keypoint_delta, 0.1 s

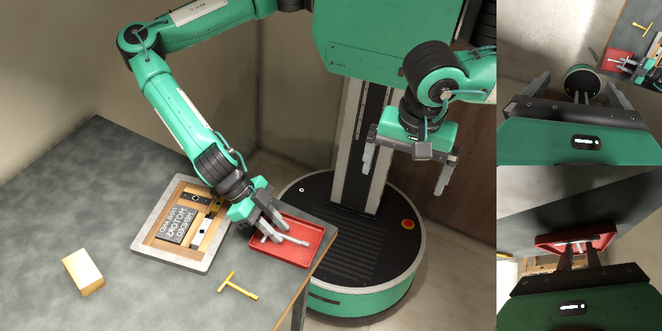R 63 910 691, 65 69 -31, 43 0 90, 26. L 255 632 595, 0 100 0, -91 0 41, 110. Camera 929, 0 71 70, 100 1 0

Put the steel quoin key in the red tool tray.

R500500500500500500500500500 L500500500
